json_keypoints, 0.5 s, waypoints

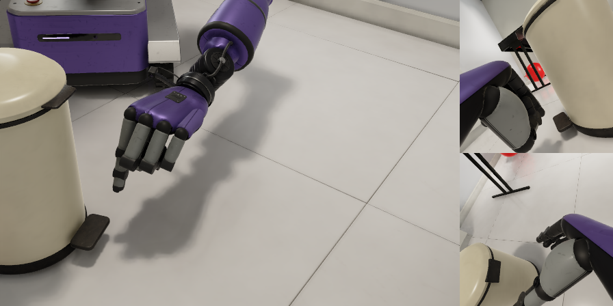R 759 -344 338, 31 83 -47, 74 -52 -43, 168, tips 26 -19 216, 37 182 218, 7 183 219, -22 184 213, -49 181 180. L 898 111 129, 47 -45 -76, -68 36 -64, 0, tips 36 -77 140, 30 -84 218, 11 -77 130, -17 -70 116, -39 -68 105. Camera 1714 159 803, -79 17 -59, 17 98 5
{"right": {"points": [722.0, -443.7, 394.0, 689.3, -295.6, 378.4, 828.3, -392.8, 297.4], "thumb": [26.2, -18.5, 216.2], "index": [36.9, 182.3, 218.3], "middle": [7.0, 183.1, 219.3], "ring": [-21.9, 183.8, 212.8], "little": [-49.1, 180.7, 180.0]}, "left": {"points": [841.8, 165.4, 219.7, 891.6, 114.7, 122.5, 905.2, 107.6, 135.3], "thumb": [36.4, -77.3, 140.3], "index": [30.0, -83.9, 218.0], "middle": [10.5, -76.6, 130.2], "ring": [-17.4, -70.4, 115.8], "little": [-38.8, -67.8, 104.9]}}

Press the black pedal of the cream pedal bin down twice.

{"right": {"points": [723.6, -443.8, 395.7, 691.4, -295.7, 379.6, 831.1, -393.2, 300.1], "thumb": [26.1, -18.5, 216.2], "middle": [6.9, 183.1, 219.3]}, "left": {"points": [844.8, 165.5, 222.1, 894.9, 114.3, 125.3, 908.4, 107.0, 138.2], "thumb": [37.0, -76.9, 140.0], "index": [30.5, -84.3, 218.1], "middle": [10.5, -76.7, 130.2], "ring": [-17.7, -70.7, 115.8], "little": [-38.8, -67.8, 104.8]}}
